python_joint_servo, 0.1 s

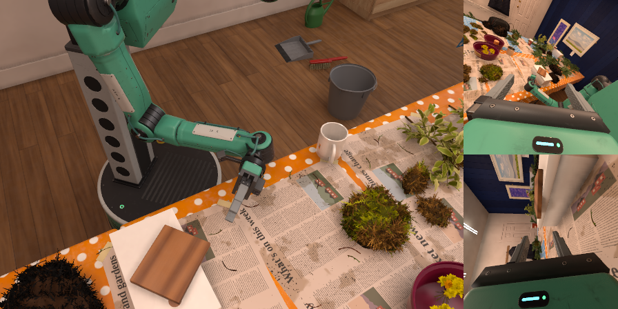R joints 8 -6 6 93 -90 -90 -23, 493 -458 109, -9 -99 -11, -21 13 -97, 50. L joints 51 26 -15 101 -72 82 -12, 581 109 500, -2 -98 -21, -93 -6 36, 110. Torso joints 683. Camera 634 -929 888, -19 63 -75, 96 29 0
right.servo_j([0.134, -0.097, 0.106, 1.626, -1.564, -1.568, -0.401])
right.gripper.move(0.050)
left.servo_j([0.890, 0.457, -0.266, 1.769, -1.259, 1.437, -0.215])
left.gripper.move(0.110)
torso.move(0.683)

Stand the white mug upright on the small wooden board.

right.servo_j([0.124, -0.129, 0.069, 1.673, -1.521, -1.525, -0.547])
right.gripper.move(0.072)
